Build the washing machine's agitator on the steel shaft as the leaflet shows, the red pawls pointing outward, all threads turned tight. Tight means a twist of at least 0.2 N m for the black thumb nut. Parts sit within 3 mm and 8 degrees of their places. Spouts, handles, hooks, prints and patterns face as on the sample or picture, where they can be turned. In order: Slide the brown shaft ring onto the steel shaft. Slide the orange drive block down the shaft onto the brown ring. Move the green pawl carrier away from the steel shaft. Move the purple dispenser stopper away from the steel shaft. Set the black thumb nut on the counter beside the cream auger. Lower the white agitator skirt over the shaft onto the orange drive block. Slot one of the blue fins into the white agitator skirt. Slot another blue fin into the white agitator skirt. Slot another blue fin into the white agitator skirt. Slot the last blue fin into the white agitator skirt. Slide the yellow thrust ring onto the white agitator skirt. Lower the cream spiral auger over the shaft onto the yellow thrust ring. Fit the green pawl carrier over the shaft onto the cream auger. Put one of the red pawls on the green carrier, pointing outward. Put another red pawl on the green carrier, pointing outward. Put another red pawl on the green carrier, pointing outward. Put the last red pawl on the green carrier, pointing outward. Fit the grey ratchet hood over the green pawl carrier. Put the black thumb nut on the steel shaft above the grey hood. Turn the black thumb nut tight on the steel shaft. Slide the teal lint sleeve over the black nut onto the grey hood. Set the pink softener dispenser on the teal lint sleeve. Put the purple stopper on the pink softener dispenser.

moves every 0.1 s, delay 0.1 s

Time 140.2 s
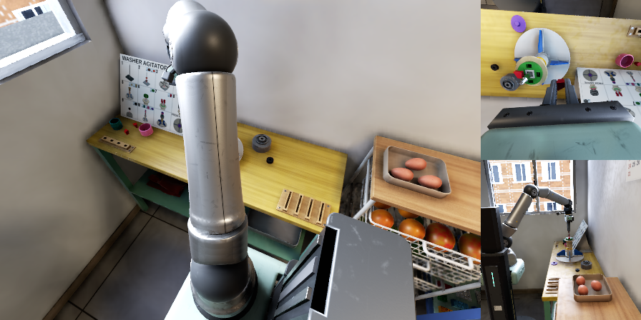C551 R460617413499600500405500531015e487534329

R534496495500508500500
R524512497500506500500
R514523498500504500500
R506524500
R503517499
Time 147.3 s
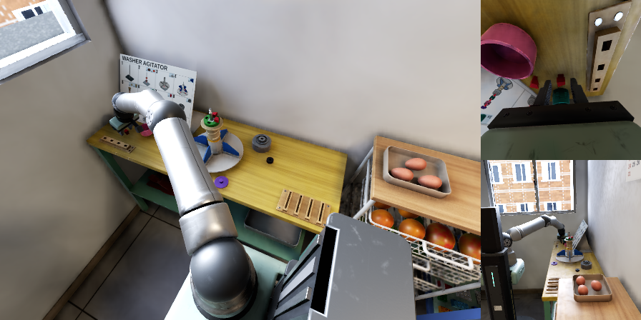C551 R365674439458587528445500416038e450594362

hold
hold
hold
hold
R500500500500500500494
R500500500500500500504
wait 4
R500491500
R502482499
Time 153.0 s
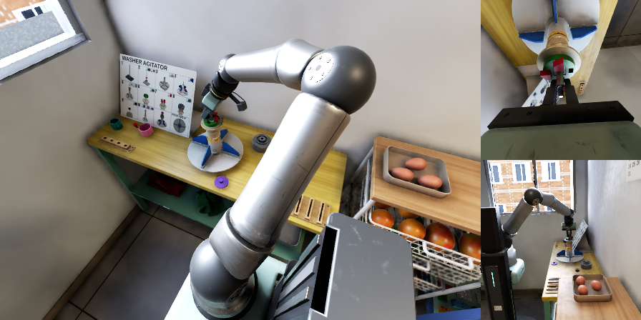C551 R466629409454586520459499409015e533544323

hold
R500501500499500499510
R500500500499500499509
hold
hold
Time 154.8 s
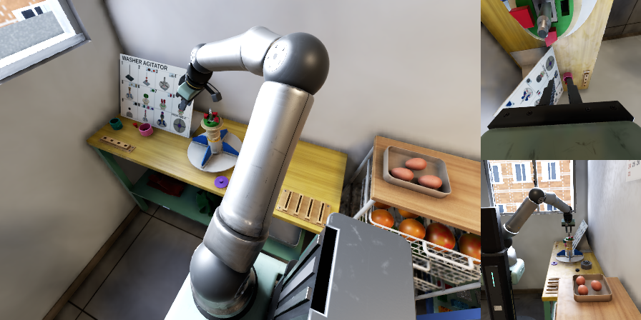C551 R444626419456587523452499412024e518544335

R448522523500505500500
R448522523501506500500
R448521523501506500500
R447521523501505500500
R448522523501505500500
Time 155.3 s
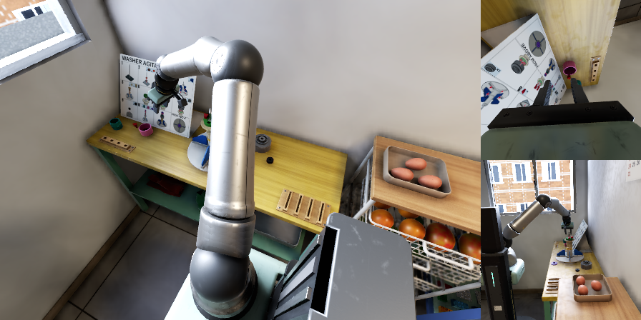C551 R415637432458587527444499417039e494554351

R448522523501506500500
R448522523501506500500e452538517
R448522523500505500500e451543514
R451523522500505500500e449548510
R454524520501504500500
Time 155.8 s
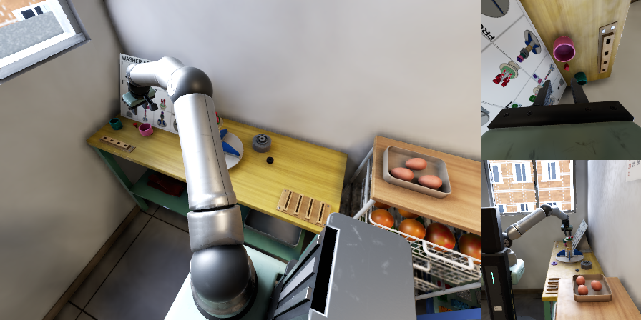C551 R384650445462587531436499423039e461579362

R468530515501503500500
R482532509501502500500
R493526505
R498518502
R500509501
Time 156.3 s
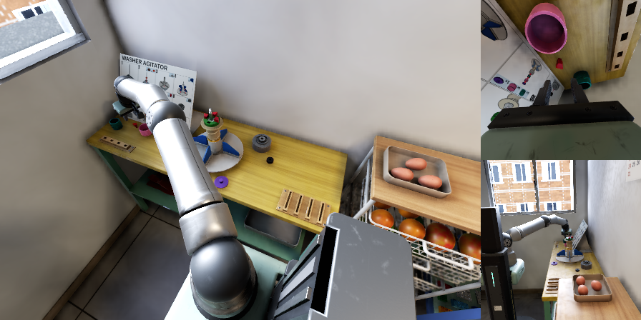C551 R371665451463587533433500426039e449596363

hold
R501500500
hold
hold
R501506500
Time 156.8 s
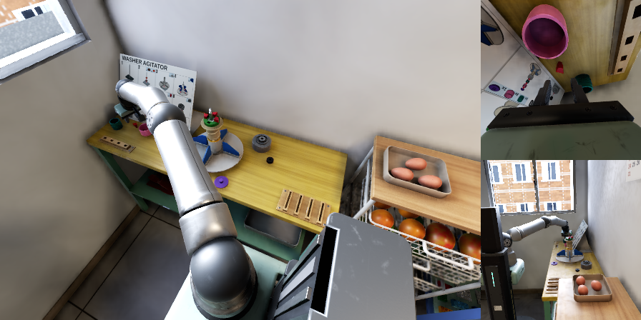C551 R371666451463587534433500426039e449596363

R501513500
R501519500
R500520500
R500517500
R500511500
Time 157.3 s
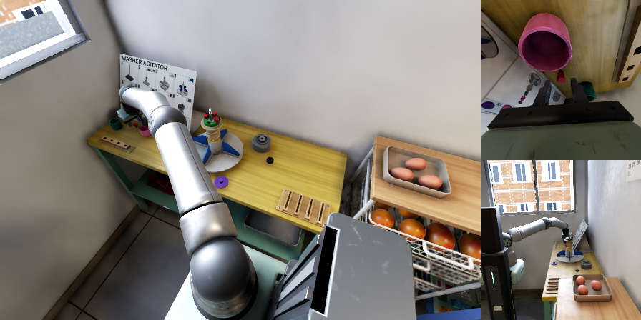C551 R372674451463587534433500426039e449601363

R500505500
hold
R500500500
R500500500500500500497
R500500500500500500496
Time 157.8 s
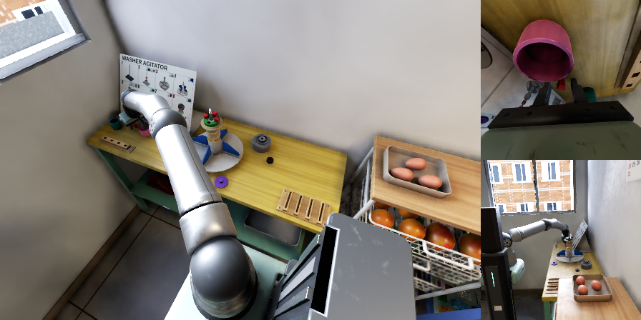C551 R372676451463587534433500426036e448602363

R500500500500500500497
hold
R500500500500500500497
hold
R500500500500500500497
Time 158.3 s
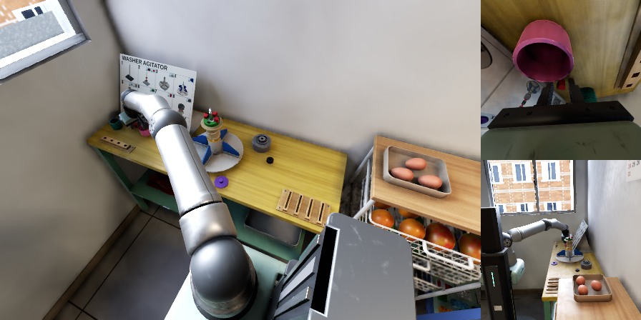C551 R372676451463587534433500426030e448602363

hold
R500500500500500500497
hold
R500500500500500500497
hold
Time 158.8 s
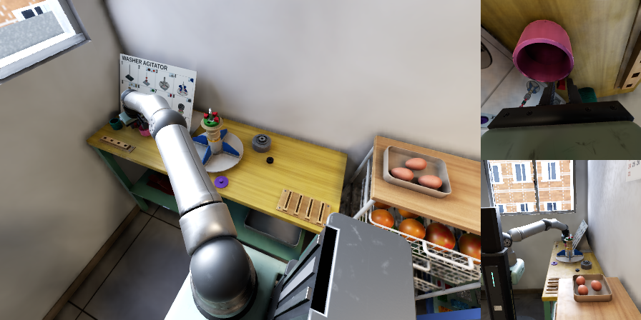C551 R372676451463587534433500426021e448602363

R500500500500500500497
hold
R500500500500500500497
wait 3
R500491500
R501481499
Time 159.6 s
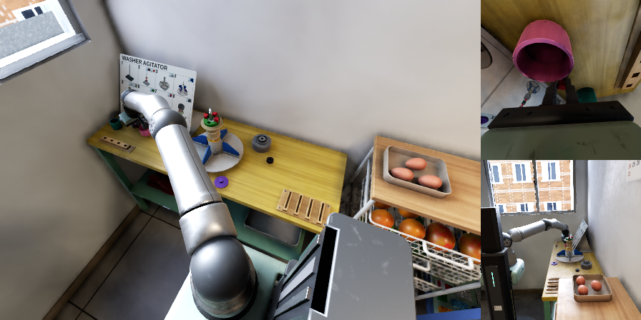C551 R372676451463587534433500426016e449601363

R504470494500497500500
R508465488500493500500
R515462477500489500500
R522466467500486500500e543450498
R526476460499484500500e548457497
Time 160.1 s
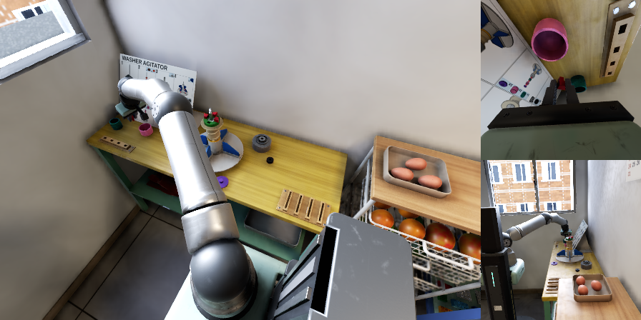C551 R375661445460586530440501420016e457585363

R528490458499482500500e547469497
R526509461499482500500e541485500
R522524466500483500500e534501505
R514536477500486500500
R508541486499489500500
